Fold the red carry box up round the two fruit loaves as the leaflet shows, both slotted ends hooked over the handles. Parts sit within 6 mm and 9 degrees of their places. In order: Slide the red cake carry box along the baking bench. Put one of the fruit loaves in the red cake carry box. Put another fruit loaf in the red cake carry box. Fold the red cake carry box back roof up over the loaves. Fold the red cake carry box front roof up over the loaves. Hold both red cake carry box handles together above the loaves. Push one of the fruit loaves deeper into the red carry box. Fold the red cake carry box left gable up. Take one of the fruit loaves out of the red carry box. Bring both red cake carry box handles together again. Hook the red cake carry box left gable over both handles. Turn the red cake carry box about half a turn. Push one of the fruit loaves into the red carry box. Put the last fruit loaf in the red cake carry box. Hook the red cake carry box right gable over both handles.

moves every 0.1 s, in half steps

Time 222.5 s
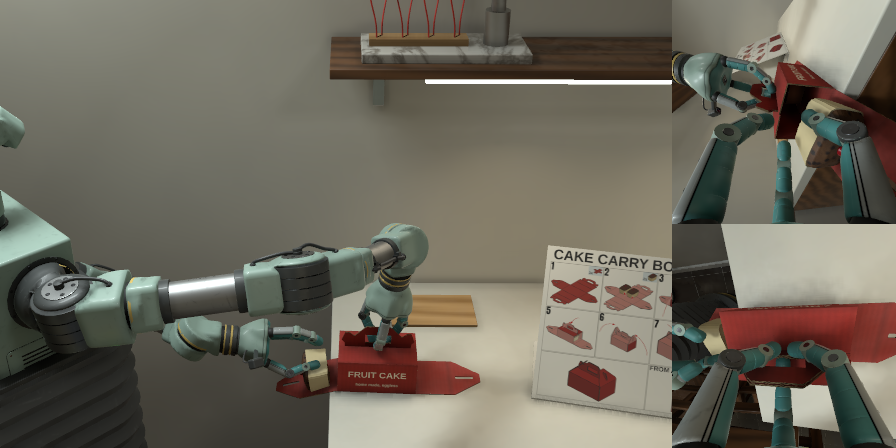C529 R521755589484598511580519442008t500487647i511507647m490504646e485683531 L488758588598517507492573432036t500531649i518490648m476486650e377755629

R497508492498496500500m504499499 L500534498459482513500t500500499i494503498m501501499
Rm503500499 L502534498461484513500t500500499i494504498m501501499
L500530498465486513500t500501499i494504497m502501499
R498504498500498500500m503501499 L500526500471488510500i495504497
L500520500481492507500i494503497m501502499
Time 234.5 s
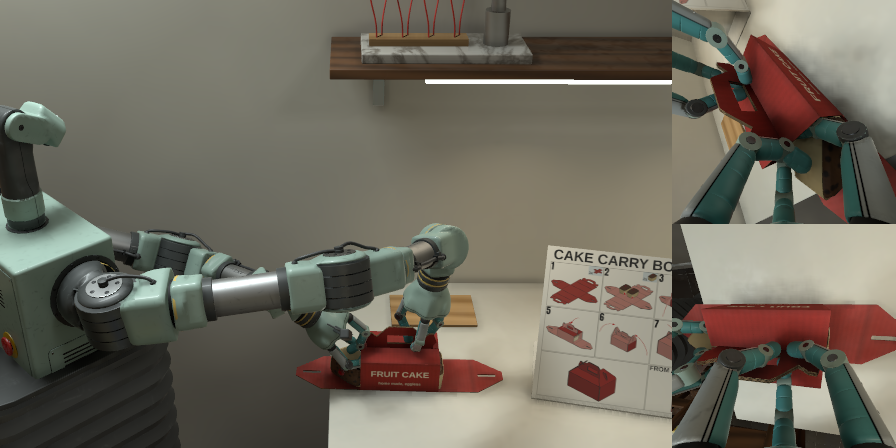C529 R539756590484598510581519444009t500487647i511506647m490506647e501683534 L516761590574566513476543413023t500516635i483510609m480489647e416727624

hold
Lt500504500
Rm500501500 Lt500502500
R496498500 L498498500t500501500
Lt500499500i500500499
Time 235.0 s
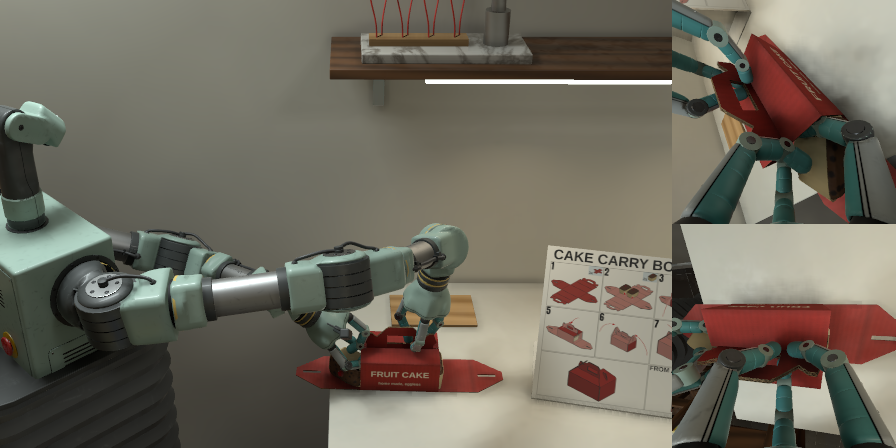C529 R539756590484598510581519444010t500487647i511507647m489507647e501683534 L516761590574566513476543413025t500519635i483510609m480489647e416727624

Lt500497500i500499499
Lt500496500
Lt500496500
R498500498
Ri501502500 Lt500499501i500500501
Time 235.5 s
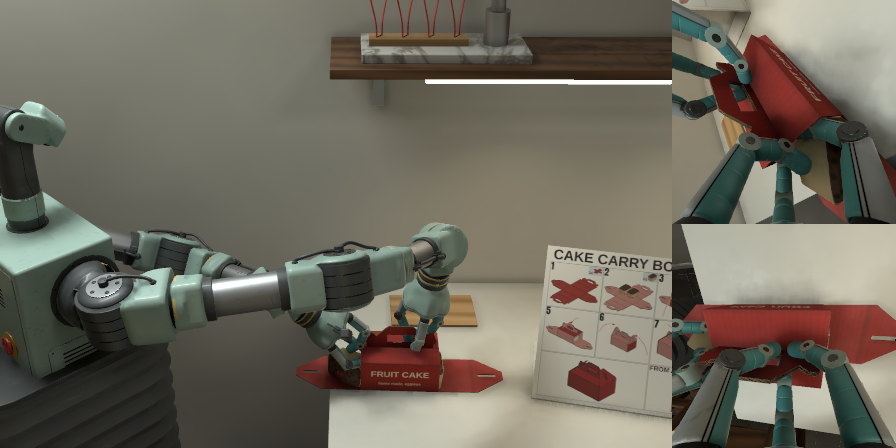C529 R539755590484598510581519444010t500487647i511507647m489507646e501683534 L516761590574566513476543413022t500515635i483509608m480489647e416727624

Lt500502501
Rm501500500 Lt500504501i500501501
Ri500502501
Rm501499500 Lt500504500i501501501
Lt500502501
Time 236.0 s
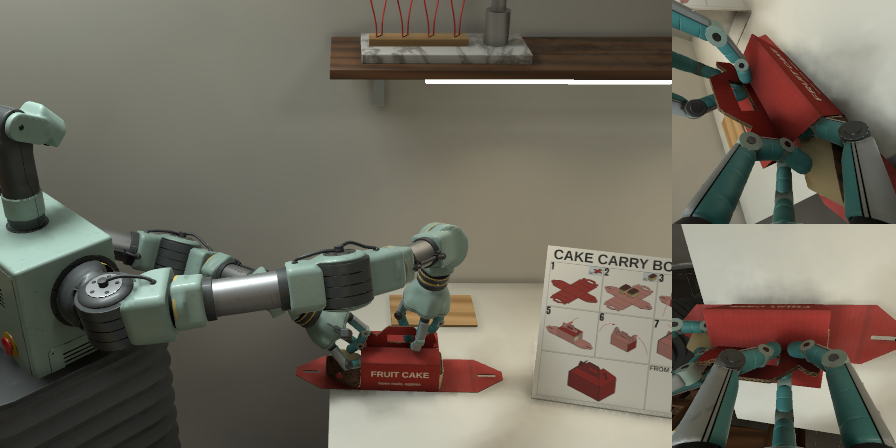C529 R539755590484598510581519444010t500487647i511507647m489507647e501683534 L516761590574566513477543413024t500518635i483510608m480489647e416727624

Rm501499500 Lt500501501
Lt500500501i500499500
hold
hold
hold
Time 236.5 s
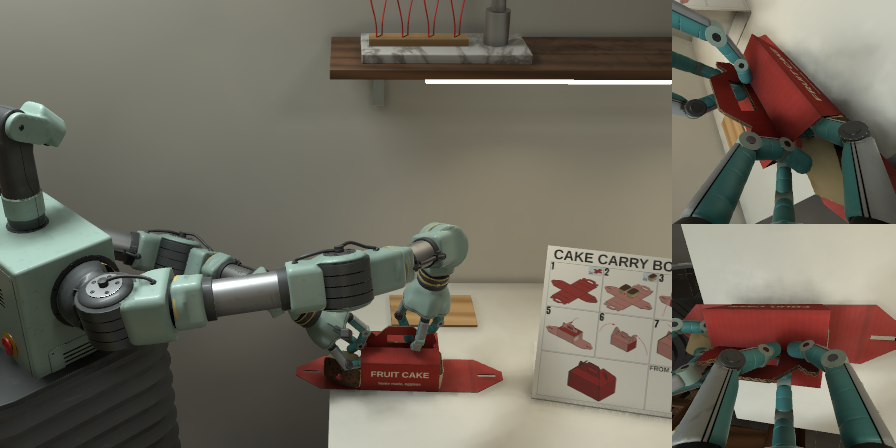C529 R540755590484598510581519444010t500487647i511507647m489507647e501683534 L516761590574566513476543413024t500517636i483510608m480489647e416727624

Li499498500
hold
hold
Li500499500
hold
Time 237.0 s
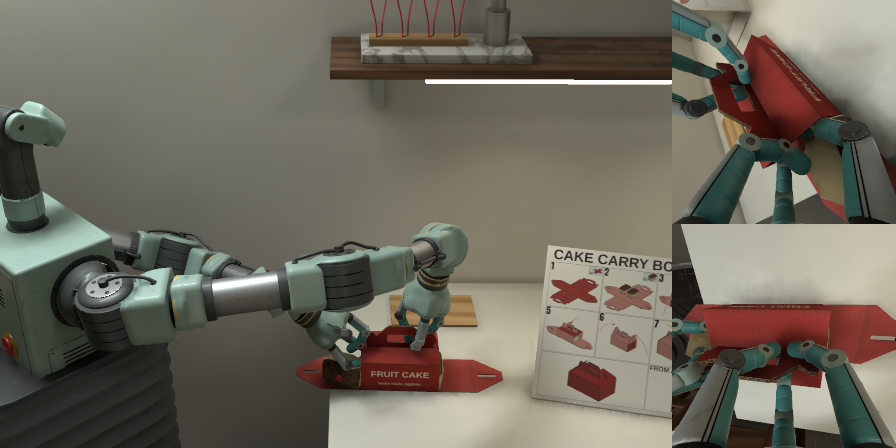C529 R540755590484598510581519444010t500487647i511507647m489506647e501683534 L516761590574566513476543413024t500517636i483509608m480489647e416727624

Li501501500
hold
Li502502501
Rm500499500 Li501501501
Li500500501
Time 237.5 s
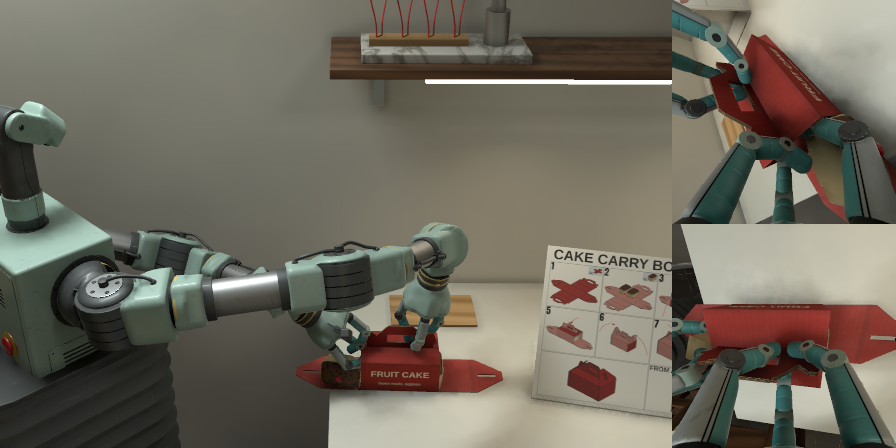C529 R540755590484598510581519444010t500487647i511507647m489506647e501683534 L516761590574566513477543413023t500517636i484511608m480489647e416727624

Li499499500
Ri500502501
hold
Li499499499
Ri500502500
